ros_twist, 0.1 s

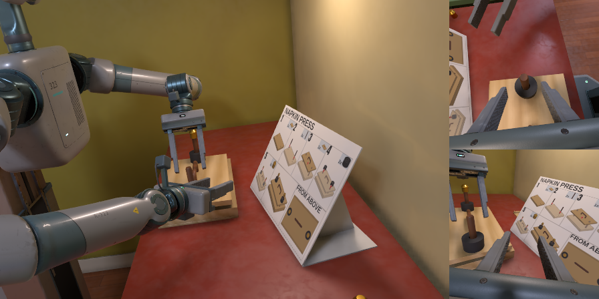R 512 -185 171, 49 83 -28, 86 -51 -1, 55. L 432 -20 158, 2 -56 -83, -100 -5 0, 68. Base. Camera 557 -965 565, -2 93 -36, 99 -3 -14

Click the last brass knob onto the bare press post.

right_twist: {linear: {x: 0.080, y: -0.091, z: 0.005}, angular: {x: -0.09, y: 0.14, z: -0.48}}
right_gripper: {position: 0.055}
left_twist: {linear: {x: 0.005, y: 0.024, z: 0.010}, angular: {x: -0.06, y: 0.03, z: 0.00}}
left_gripper: {position: 0.071}
cmd_vel: {linear: {x: 0.000, y: 0.000}, angular: {z: 0.00}}
